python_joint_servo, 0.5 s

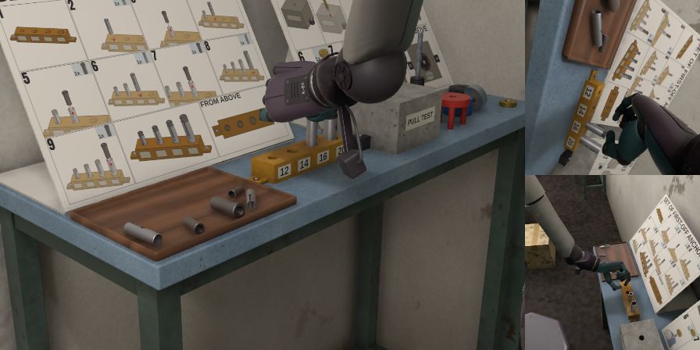R joints 0 36 -24 123 15 -42 -73, 518 -266 82, 20 -89 -40, 96 27 -11, 10, tips 17 29 106, 18 66 108, 6 44 74, -10 40 66, -21 39 60. Torso joints 646. Camera 87 649 364, 45 -82 -34, -88 -48 0
arm.servo_j([0.004, 0.626, -0.410, 2.155, 0.264, -0.726, -1.266])
arm.gripper.move(0.010)
arm.move_thumb(0.017, 0.029, 0.106)
arm.move_index(0.018, 0.066, 0.108)
arm.move_middle(0.006, 0.044, 0.074)
arm.move_ring(-0.010, 0.040, 0.066)
arm.move_little(-0.021, 0.039, 0.060)
torso.move(0.646)

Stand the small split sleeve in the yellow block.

arm.servo_j([-0.386, 0.698, -0.544, 1.947, 1.557, -0.557, -1.943])
arm.gripper.move(0.011)
arm.move_thumb(0.017, 0.029, 0.107)
arm.move_index(0.017, 0.066, 0.107)
